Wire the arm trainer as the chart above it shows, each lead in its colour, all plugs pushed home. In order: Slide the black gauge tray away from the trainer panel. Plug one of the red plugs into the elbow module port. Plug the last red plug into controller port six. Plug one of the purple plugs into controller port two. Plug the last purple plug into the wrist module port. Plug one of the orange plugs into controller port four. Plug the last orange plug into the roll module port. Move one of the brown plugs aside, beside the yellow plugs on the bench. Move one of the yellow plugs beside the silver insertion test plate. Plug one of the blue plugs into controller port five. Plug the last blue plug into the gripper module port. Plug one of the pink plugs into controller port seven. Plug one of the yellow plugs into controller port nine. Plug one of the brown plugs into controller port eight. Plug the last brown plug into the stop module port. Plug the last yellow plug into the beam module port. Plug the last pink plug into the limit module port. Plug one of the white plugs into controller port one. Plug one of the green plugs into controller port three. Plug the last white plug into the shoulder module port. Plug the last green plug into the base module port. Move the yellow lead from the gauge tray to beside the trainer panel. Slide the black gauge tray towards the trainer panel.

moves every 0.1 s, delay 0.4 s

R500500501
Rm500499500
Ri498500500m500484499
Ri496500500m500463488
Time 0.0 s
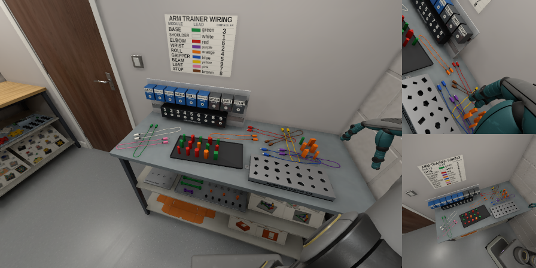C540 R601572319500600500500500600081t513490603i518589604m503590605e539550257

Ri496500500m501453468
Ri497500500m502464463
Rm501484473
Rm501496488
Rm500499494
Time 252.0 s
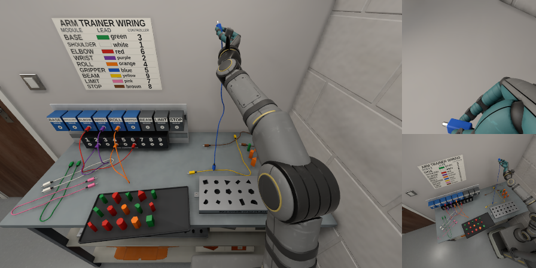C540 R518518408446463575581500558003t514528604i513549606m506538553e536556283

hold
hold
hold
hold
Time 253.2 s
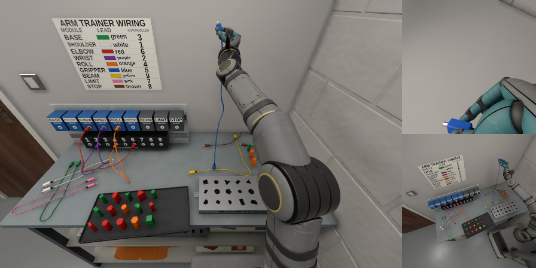C540 R518518408446463575581500558003t514528604i513549606m506538553e536556283

hold
hold
hold
R501498499
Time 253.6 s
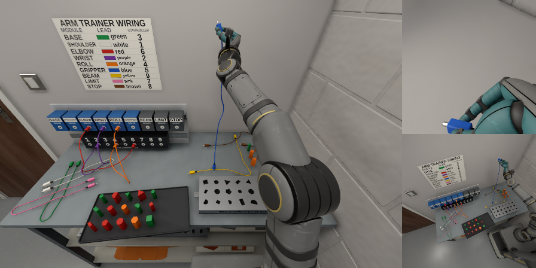C540 R518518408446463575581500558003t514528604i513549606m506538553e536556283

R499491492
R494484484499500499500
R483482477497500498500
R471487475495501497500
R466506483494502496500
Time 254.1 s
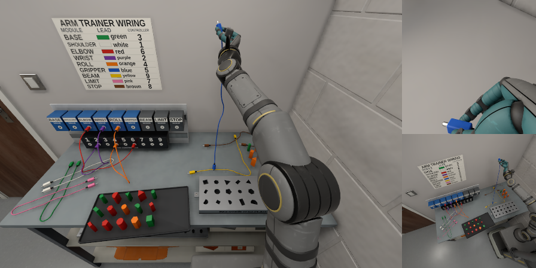C540 R518518408446463575581500558003t514528604i513549606m506538553e536556283

R465527492493503495500
R471544500492504494500
R476551502491505494500
R482554500491505494500
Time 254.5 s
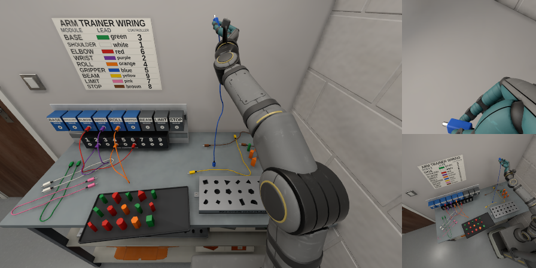C540 R512513401446466577582500558003t514528604i513549606m506538553e534554278

R486556498490505494500
R489556495490505494500
R491557492489504494500t501509497i502490497
R493556489489504494500t501511496i502489496
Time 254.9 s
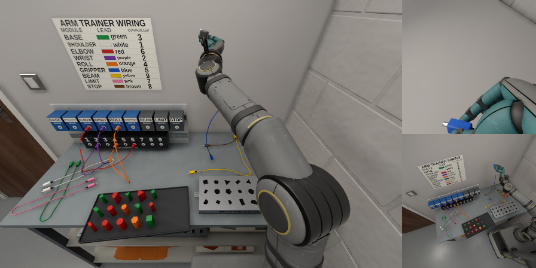C540 R502526400448477582584500554003t514528604i513549606m506538553e533554277

R495554487489503494500t501513496i502487496
R497547488490503495500t501514495i502485494
R499538490492502496500t502515495i503484494
R500524494t501516494i503483493
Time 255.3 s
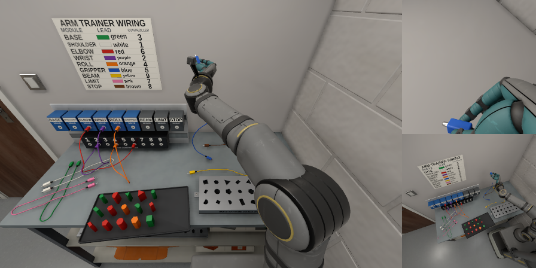C540 R498545398451490586587500549002t514528604i514549606m506538553e532553275

Rt501514495i502486494
R501503499498500499500t501509498i501491497
Rt501507498i501493498
hold
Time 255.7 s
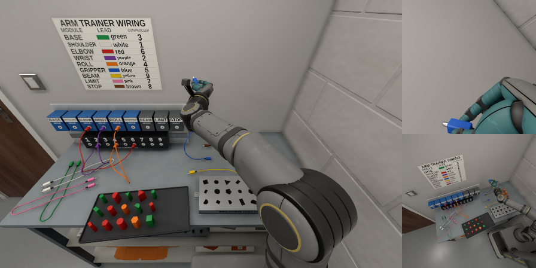C540 R497560395453501588588500547002t514529604i514549606m506538553e533553273

R501500500500500500500i501492497
R501500501
hold
hold
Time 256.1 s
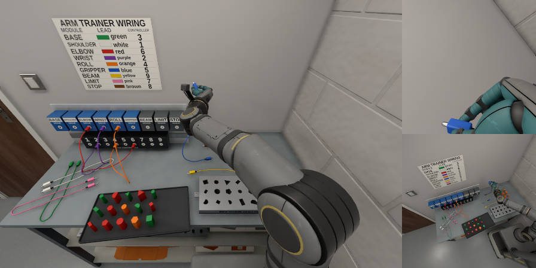C540 R497563394453504588588500547003t514528604i513549606m506538553e533552272

hold
hold
hold
R502500501
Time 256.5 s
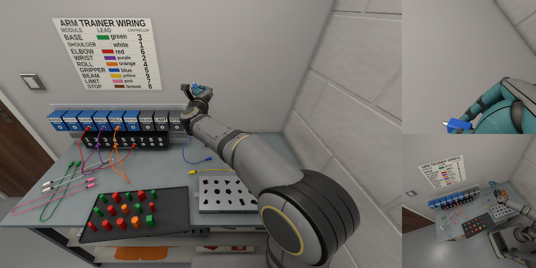C540 R497563394453504588588500547003t514528604i513549605m506538553e533552272

hold
hold
hold
hold
